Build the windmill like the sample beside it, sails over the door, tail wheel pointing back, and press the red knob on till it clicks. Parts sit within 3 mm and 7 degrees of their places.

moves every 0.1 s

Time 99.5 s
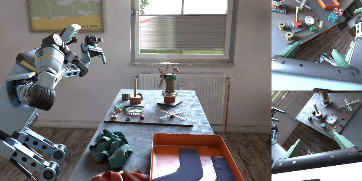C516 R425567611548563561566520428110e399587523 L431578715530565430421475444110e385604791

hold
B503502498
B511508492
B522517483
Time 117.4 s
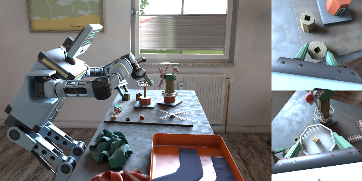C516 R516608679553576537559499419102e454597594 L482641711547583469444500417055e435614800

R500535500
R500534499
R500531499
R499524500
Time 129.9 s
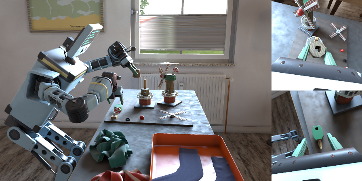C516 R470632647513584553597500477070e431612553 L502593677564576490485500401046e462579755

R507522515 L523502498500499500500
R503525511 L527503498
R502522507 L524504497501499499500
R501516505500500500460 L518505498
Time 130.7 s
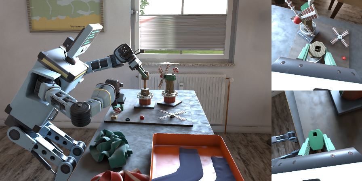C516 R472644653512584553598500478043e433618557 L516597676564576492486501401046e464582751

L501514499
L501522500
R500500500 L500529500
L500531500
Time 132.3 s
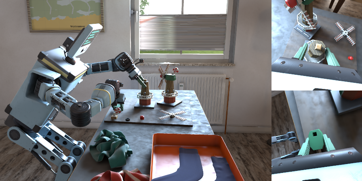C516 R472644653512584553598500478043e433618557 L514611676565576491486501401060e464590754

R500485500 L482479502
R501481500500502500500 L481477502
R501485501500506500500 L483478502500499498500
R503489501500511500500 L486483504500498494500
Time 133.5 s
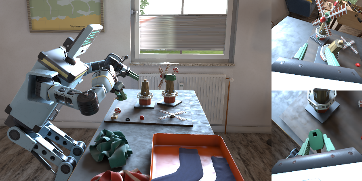C516 R478626657537584540573500431043e442605565 L503604699587549497497500400060e454590780

R510484508500519500500 L519499547501503512500e473499538
R510484508500519500500 L516496544501504515500e475498532
R511482509499519499500 L510493541501505516500e478495525
R512480511499519499500 L504492534501505514500e483493517
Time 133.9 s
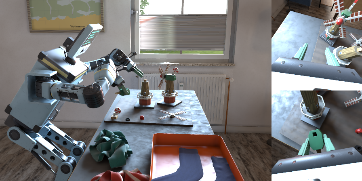C516 R483618661548584526547500412043e448599575 L511603721574567494491501400060e443589794

R512480513500518500500 L499494524501504511500
R514478514500518500500 L497497514501503507500
R515477516500518499500e509474534 L498498509501502505500
R516475519500519499500e505463534 L499498506500501503500
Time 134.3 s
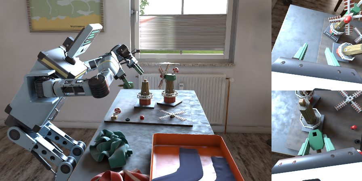C516 R489608667553584512522500402043e453589588 L511601729565576491486501401060e440588797

R516474520500519499500e501461536
R516474520500518499500e498463536
R516477519500516499500e496469535
R513482516500513499500
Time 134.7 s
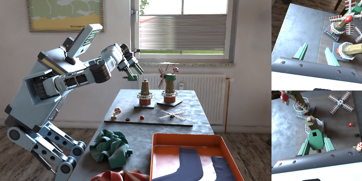C516 R496598676554584497495500400043e452573604 L510601729564576491486500401060e440588797

R509486512500509499500
R505493507500505499500
hold
hold
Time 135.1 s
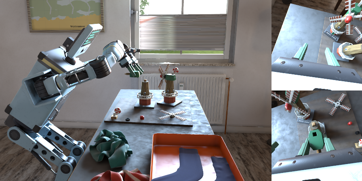C516 R498594679554584492485500401043e451570611 L510601729564576491486500401060e440588797

hold
hold
hold
R509500499501500500500
R519501498
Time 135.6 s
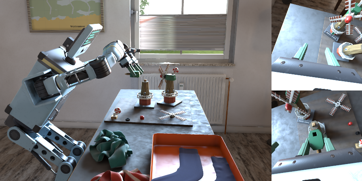C516 R499594679554584492486500401043e452570611 L510601729564576491486500401060e440588797

R529503496501500501500 L500500500
R534504496
R531504497501500500500
R523505498
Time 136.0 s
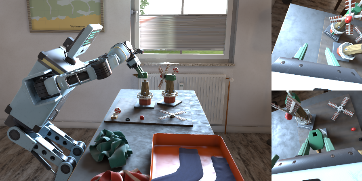C516 R513596678553585493485501401043e452572614 L510601729564576491486500401060e440588797

R513505499
R506506500
R502506500
R501507500
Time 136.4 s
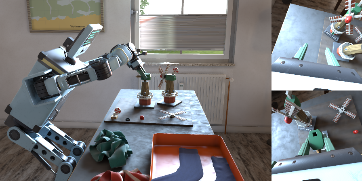C516 R516599678553584493485502401043e453574615 L510601729564576491486500401060e440588797

R501508500
R500512500
hold
hold
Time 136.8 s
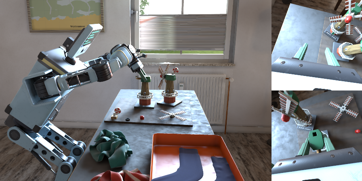C516 R516602678553584494486502401043e453576614 L510601729564576491486500401060e440588797

hold
R501500500500500500515
hold
R500501500
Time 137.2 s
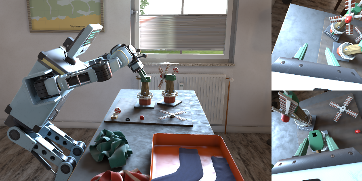C516 R517602678553584493485502401058e453576614 L510601729564576491486500401060e440588797

hold
R497496500
R493488501
R488480502
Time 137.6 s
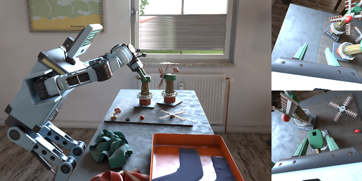C516 R515600678553584494486502401058e453575614 L510601729564576491486500401060e440588797

R484475502
R483477500500500500478
R483482495
R480493486
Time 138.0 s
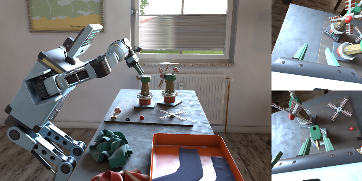C516 R509591678554584494486502401041e451569613 L510601729564576491486500401060e440588797

R475504475
R472514466e497501456
R471519461e493499453
R470522460499500501500e491503453
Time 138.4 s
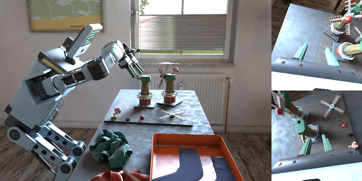C516 R497595664554584494486502401036e450570595 L510601729564576491486500401060e440588797

R471525461
R473526461
R474527461
R474527461e480504458
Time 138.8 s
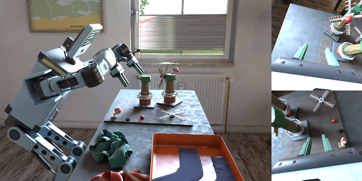C516 R486604649554584493486501401036e445575576 L510601729564576491486500401060e440588797

R474528461e477504459
R474527462e477511461
R474528462e476518462
R476525465500501501500e475515466
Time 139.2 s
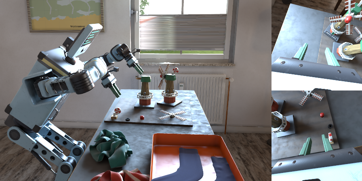C516 R474617631555583493486501401036e435580558 L510601729564576491486500401060e440588797

R480521471
R486515480
R491510487
R495505493
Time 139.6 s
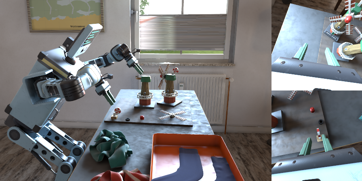C516 R468624621554584492485501401036e427584549 L510601729564576491486500401060e440588797

hold
hold
R500500500
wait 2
R504510498
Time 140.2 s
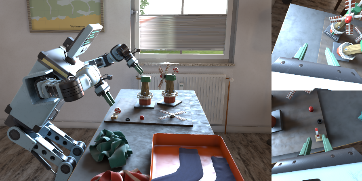C516 R467625620554584492485500401036e426585548 L510601729564576491486500401060e440588797

R508521496500499500500
R509527496
R508526498
R507521499
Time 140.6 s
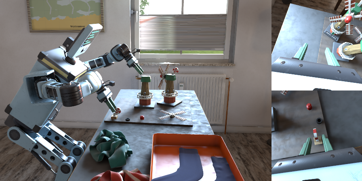C516 R470635619554584492485500401036e426591547 L510601729564576491486500401060e440588797

R505516499
R502508499
R500502500
hold
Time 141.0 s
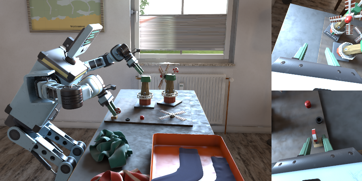C516 R472639618554584492485500401036e426594547 L510601729564576491486500401060e440588797

R500500500500500500464
hold
hold
hold
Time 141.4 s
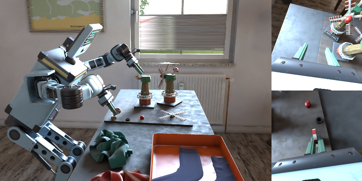C516 R472639619554584492485500401009e426594547 L510601729564576491486500401060e440588797

hold
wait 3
R500493500e500493501
R500485501e500487501
R500480501e500487502
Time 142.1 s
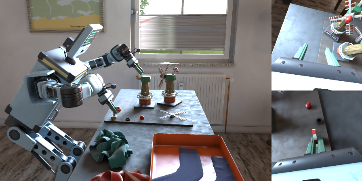C516 R472637619554584492485500401009e426591547 L510601729564576491486500401060e440588797

R502479504499500501500
R508476513499501502500
R515471525
R519469534500501501500
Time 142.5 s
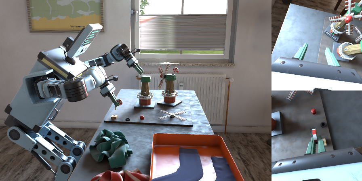C516 R475625624552585491485499401009e432585553 L510601729564576491486501401060e440588797

R521468538500501501500
R523468540e525477543
R523469541500500501500e521476544
R523469542
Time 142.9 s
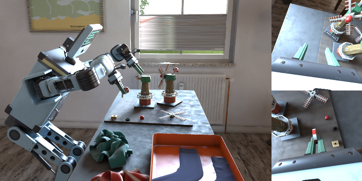C516 R483613639551586491484499401009e443575571 L510601729564576491486501401060e440588797

R523469542
R523469542500500498500
R523469542500499497500
R522468542
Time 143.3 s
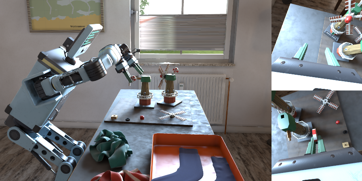C516 R492600658550586491484499401009e448568591 L510601729564576491486501401060e440588797

R521468541501499497500
R519472537501499497500
R516477531500499497500
R512485521500499498500
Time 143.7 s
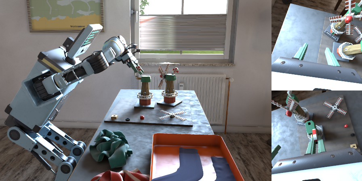C516 R501587676553585492486500401009e448562610 L510601729564576491486501401060e440588797

R507491511
R503496504
hold
hold
